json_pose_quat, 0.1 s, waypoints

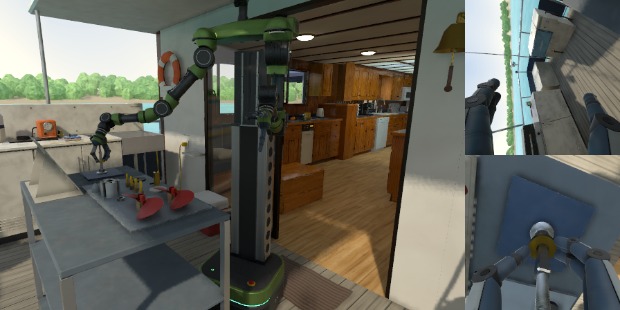R 434 -733 100, -1 -2 -100, -100 -6 1, 35, tips 0 -27 145, 12 26 146, -12 25 146. L 495 312 332, 91 20 -37, -36 -8 -93, 126, tips 0 75 145, 12 -74 147, -12 -74 147. Base. Camera 1489 743 456, -86 -47 -20, -48 87 0
{"right": {"position": [0.434, -0.733, 0.100], "rotation": [0.012, 0.729, -0.685, 0.004], "gripper": 0.035, "thumb": [0.000, -0.027, 0.145], "index": [0.012, 0.026, 0.146], "middle": [-0.012, 0.025, 0.146]}, "left": {"position": [0.495, 0.312, 0.332], "rotation": [0.439, -0.644, 0.518, -0.351], "gripper": 0.126, "thumb": [0.000, 0.075, 0.145], "index": [0.012, -0.074, 0.147], "middle": [-0.012, -0.074, 0.147]}, "base": [0.000, 0.000, 0.000]}

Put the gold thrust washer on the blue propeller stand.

{"right": {"position": [0.434, -0.733, 0.101], "rotation": [0.007, 0.731, -0.683, 0.002], "gripper": 0.021}, "left": {"position": [0.495, 0.313, 0.331], "rotation": [0.439, -0.645, 0.518, -0.351]}}
